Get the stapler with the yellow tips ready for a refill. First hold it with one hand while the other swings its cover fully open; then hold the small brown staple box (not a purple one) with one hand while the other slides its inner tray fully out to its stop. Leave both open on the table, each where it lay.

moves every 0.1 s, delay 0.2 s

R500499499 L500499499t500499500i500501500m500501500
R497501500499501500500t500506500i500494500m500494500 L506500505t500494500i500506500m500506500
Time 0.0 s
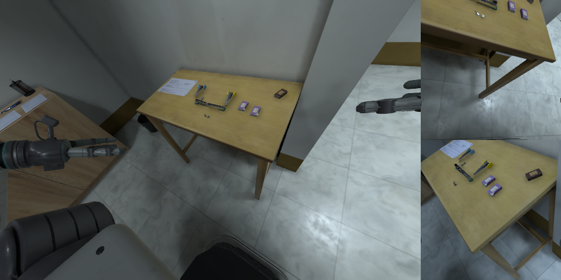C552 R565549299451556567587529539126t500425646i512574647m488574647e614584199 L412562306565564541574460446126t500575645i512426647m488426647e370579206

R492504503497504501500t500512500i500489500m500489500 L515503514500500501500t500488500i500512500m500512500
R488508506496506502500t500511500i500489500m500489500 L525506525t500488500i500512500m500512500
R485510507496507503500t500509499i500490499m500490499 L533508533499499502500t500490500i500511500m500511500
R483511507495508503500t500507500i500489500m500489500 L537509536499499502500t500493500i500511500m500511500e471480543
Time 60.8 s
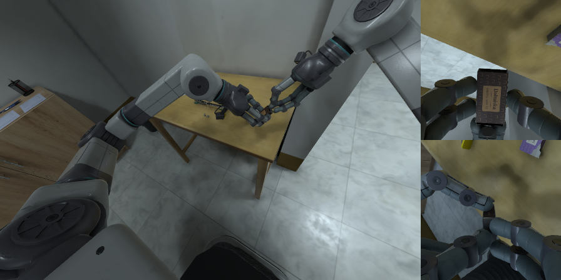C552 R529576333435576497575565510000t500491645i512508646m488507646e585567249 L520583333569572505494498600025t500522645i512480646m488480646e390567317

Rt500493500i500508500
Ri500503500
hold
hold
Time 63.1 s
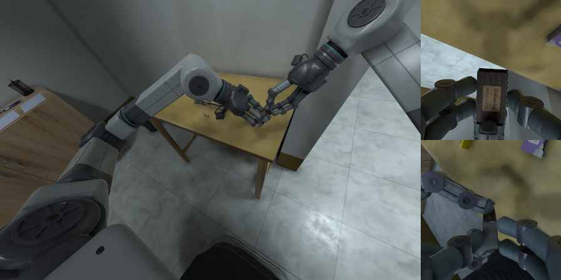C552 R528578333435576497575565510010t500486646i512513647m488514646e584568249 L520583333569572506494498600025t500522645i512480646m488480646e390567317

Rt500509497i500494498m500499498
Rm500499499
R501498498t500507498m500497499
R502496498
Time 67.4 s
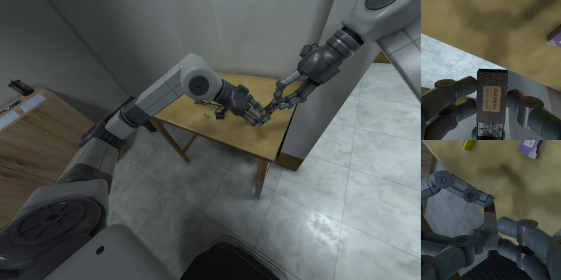C552 R533572333435576497575565510008t500488646i512513646m488513646e586564249 L520583333569572505494498600025t500522645i512480646m488480646e390567317

R504494499
hold
hold
hold
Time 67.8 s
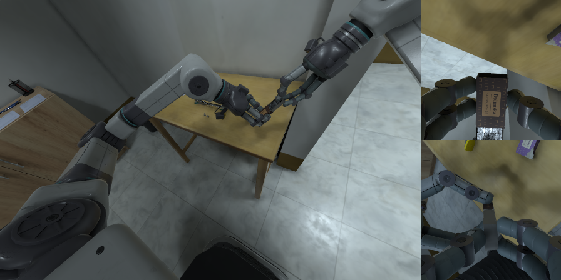C552 R534570333435576497575565510008t500488646i512513646m488513646e586563249 L520583333569572505494498600025t500522645i512480646m488480646e390567317

R501497499 Lt500495499i500504499m500503499
Lt500494499m500504499
R501497498 Li500505499
Rt500505498i500497499m500497499
Rt500502500i500499500m500499500
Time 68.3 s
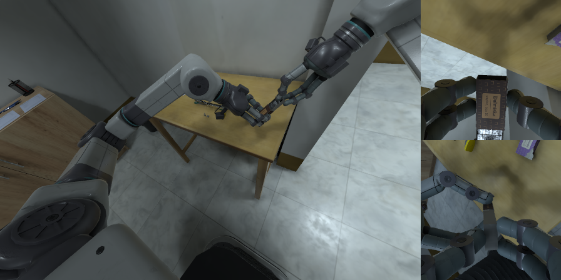C552 R534570334435576497575565510008t500488646i512513646m488513646e586563249 L520583333569572506494498600024t500521645i512480646m488480646e390567317

Rt500499500i500501500m500501500
Rt500499500i500501500m500501500
R501498499t500498500i500502500m500502500
Rt500498500i500502500m500503500
Rt500493500i500505500m500506500
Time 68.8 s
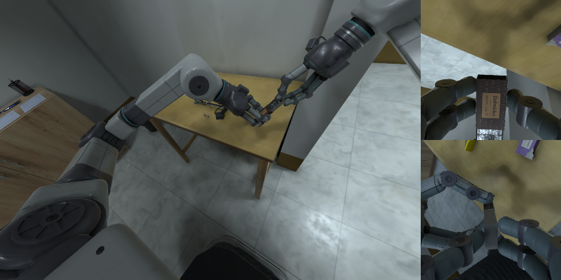C552 R535570334435576497575565510011t500486646i512514647m488514647e586563249 L520583333569572505494498600024t500521646i512480646m488480646e390567317

R500498498t500493499i500505500m500505500
Rt500495499
hold
hold
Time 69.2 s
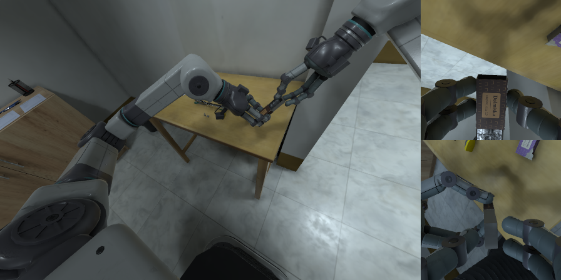C552 R535570334435576497575565510022t500480646i512519647m488519647e586562249 L520583333569572505494498600024t500521646i512480646m488480646e390567317

hold
R502498498
R506492498
R511487499t500498500i500502500m500503500
R519484496t500497500i500503500
R525485493 L500498499503502500500
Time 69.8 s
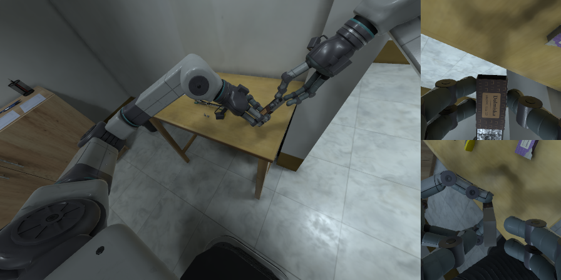C552 R536569333435576497575565510024t500479646i512520647m488520647e587562249 L520583333569572505494498600024t500521646i512480646m488480646e390567317

R530488489e515488492 L500499499515515502500
R530492487e518488489 L500499499527528503500
R520494491e512492493 L500498498533534503500
R507498496 L500499498535536503500
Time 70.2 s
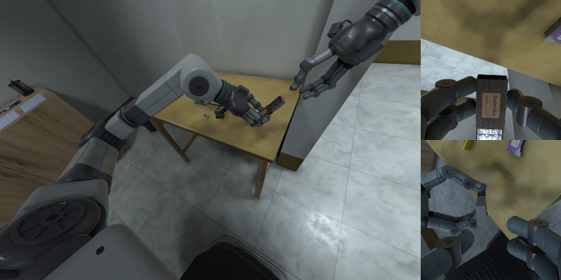C552 R548563331435576498575565510030t500476646i512523647m488523647e594557245 L520583333569572506510483598024t500521646i512480646m488480646e390567317

L500498500535536504500
L500497500535536504500
R499498498 L500498498534536504500
L500499498534535503500
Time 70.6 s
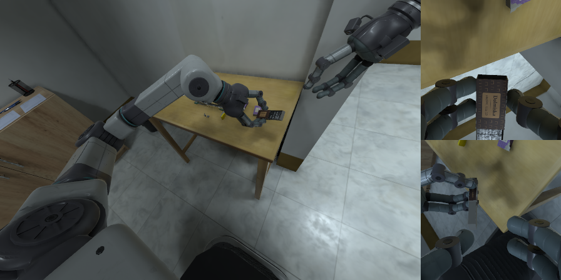C552 R551562329435576497575565510030t500476646i512523647m488523647e595556245 L520583333569572506551446567024t500521646i512480646m488480646e390566317

L500498499535536503500
L500498499535536504500
L501498499535536504500
L501499499535536504500
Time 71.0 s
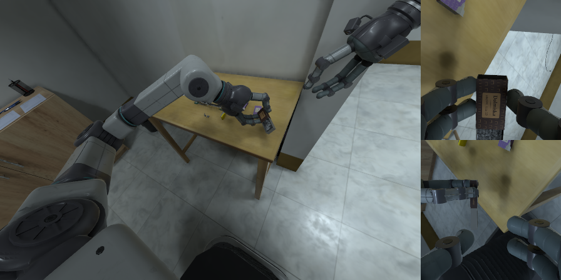C552 R551562329435576497575565510030t500476646i512523647m488523647e595556245 L520583333569572506572431499024t500521646i512480646m488480646e389565317

L500498499534536503500e501497501
L501499501531533504500
L509502513519521508500
L519506526507507513500
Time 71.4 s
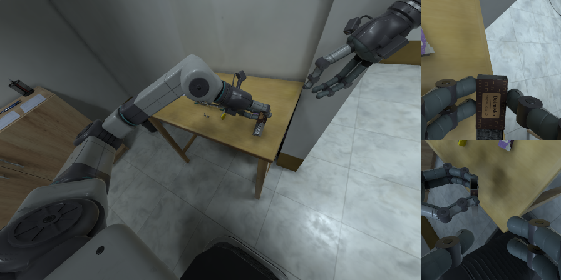C552 R551562329435576497575565510030t500476646i512523647m488523647e595556245 L520583333569572506550458424024t500521646i512480646m488480646e389564317

L526508535501500516500
L528509538500498517500
L528508538500498518500
L527508537500499518500
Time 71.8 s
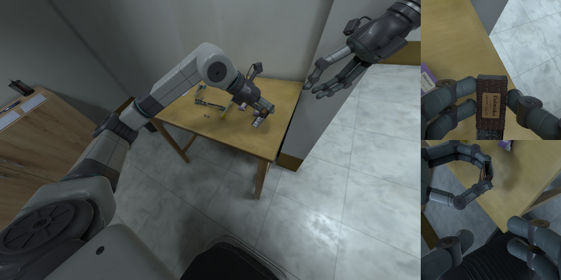C552 R551563330435576497575565510030t500476646i512523647m488523647e595556245 L528587346555583506546476415024t500521646i512480646m488480646e411566326

L527509538500498517500
L527510539501498517500
L526508537501498517500
L526508535501498516500
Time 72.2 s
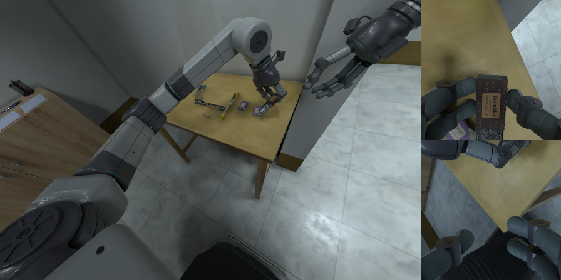C552 R551562329435576497575565510030t500476646i512523647m488523647e595556245 L538591361534594506552487415024t500521646i512480646m488480646e431561330

L522509529501499513500
R500498498 L517511524501499511500
L510513517501499508500
L504515507
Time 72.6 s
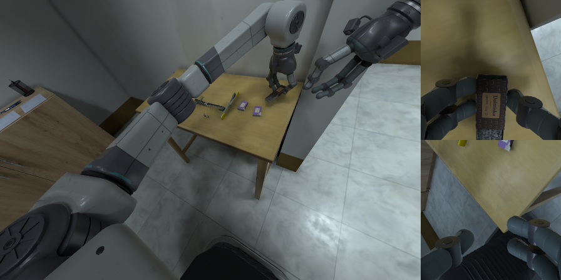C552 R550562329435576497575565510030t500476646i512523647m488523647e595556245 L550597377509599507555501416024t500521646i512480646m488480646e465549326

L500515502
L498511500
L498505499t500497499i500503499m500501500
Lt500499500i500501500m500501500
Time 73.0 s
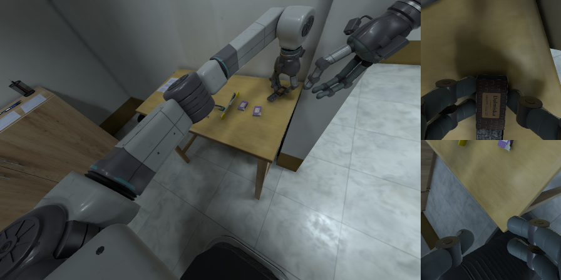C552 R551562329435576497575565510030t500476646i512523647m488523647e595556245 L552604381503600507555504417024t500521646i512480646m488480646e471549323

Lt500501500i500499500m500499500
Lt500502500i500498500m500499500
L499502498t500503501i500498500m500498500
Lt500504501i500498500m500497500
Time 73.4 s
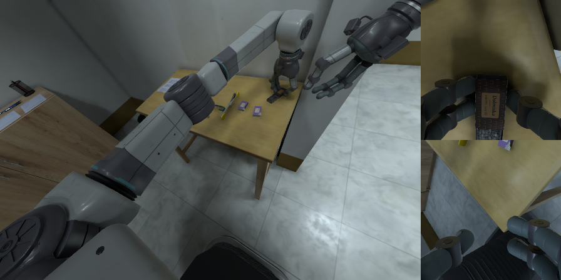C552 R551563329435576498575565510030t500476646i512523647m488523647e595556245 L552604381504600508555504417025t500521645i512479647m488479647e471549324

Lt500511501i500493500m500492500
Lt500512501
L499501498t500513501m500496500
Lt500512501
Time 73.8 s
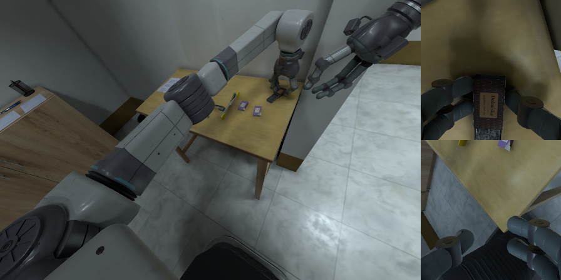C552 R551563329435576497575565510030t500476646i512523647m488523647e595556245 L552604381504600508555504417032t500523645i512474647m488474647e471549324

hold
Lt500508501
hold
Lt500505501
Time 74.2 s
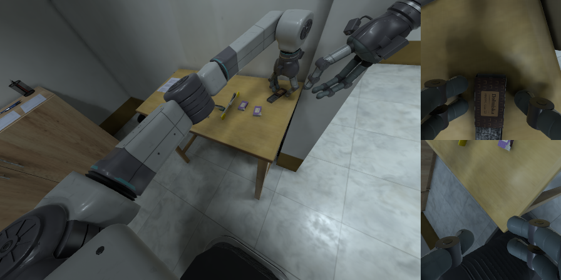C552 R551562329435576497575565510030t500476646i512523647m488523647e595556245 L552604381504600507555504417044t500532645i512471647m488471647e471549324

L499497498t500505501i500499500m500499500
L499490498
L498479497t500501501
L497468496t500496500
L496463494t500495500
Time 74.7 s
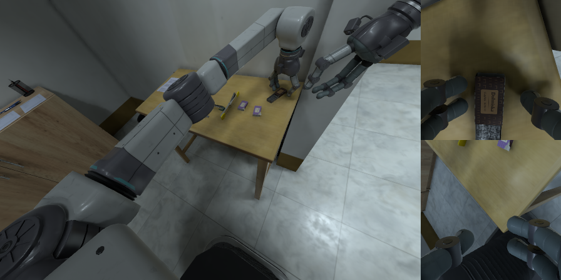C552 R551562329435576497575565510030t500476646i512523647m488523647e595556244 L552601381504600507555504417049t500537646i512470647m488471647e470548323

L495463493
L495470494
L497484496
hold
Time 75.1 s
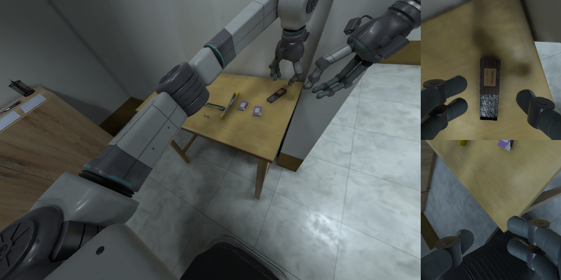C552 R551562329435576498575565510030t500476646i512523647m488523647e595556245 L550585379504600508555504417045t500532646i512470647m488471647e468541325

hold
hold
hold
hold
R499499499 L498498498
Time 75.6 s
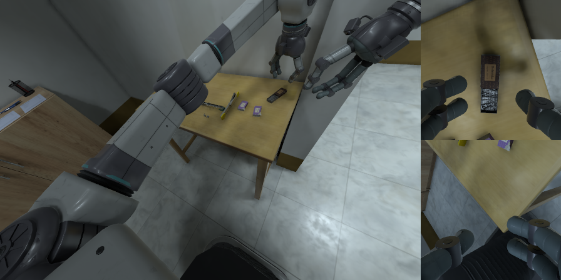C552 R551562329435576497575565510030t500476646i512523647m488523647e595556245 L550585379504600508555504417045t500532646i512470647m488471647e468541325

R499499499
L498499498
R499498498
hold
hold
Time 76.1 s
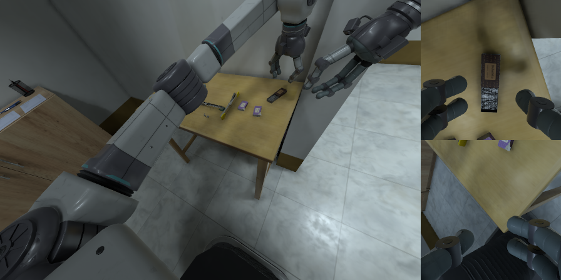C552 R550562329435576497575565510030t500476646i512523647m488523647e595556245 L550585379504600508555504417045t500532646i512470647m488471647e467541325

hold
hold
hold
hold
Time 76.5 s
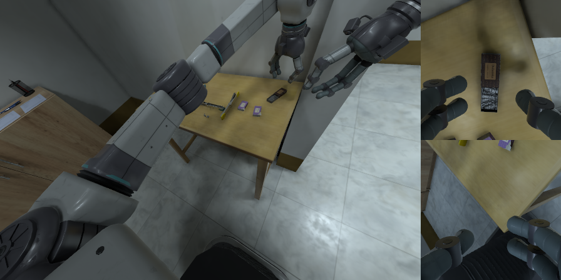C552 R550562329435576497575565510030t500476646i512523647m488523647e595556245 L550585379504600508555504417045t500532646i512470647m488471647e467541325

hold
hold
hold
